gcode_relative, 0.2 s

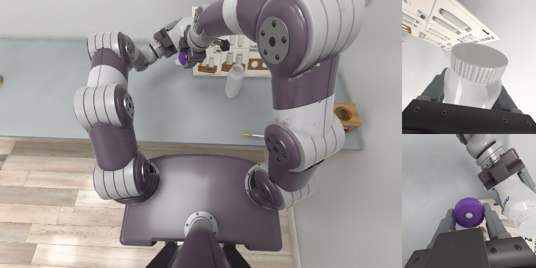R 493 69 283, 38 33 -87, 88 16 44, 55. L 651 88 260, 59 -80 14, 53 51 68, 70. Base. Head 2 68. Camera 0 3 769, 37 1 -93, 3 -100 0

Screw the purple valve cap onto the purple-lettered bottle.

T1 G91 G1 X8.0 Y-12.3 Z46.9 A-8.1 B-11.1 C19.8 S45.0
T2 G91 G1 X0.1 Y-0.3 Z0.0 A0.0 B0.0 C0.0 S60.9
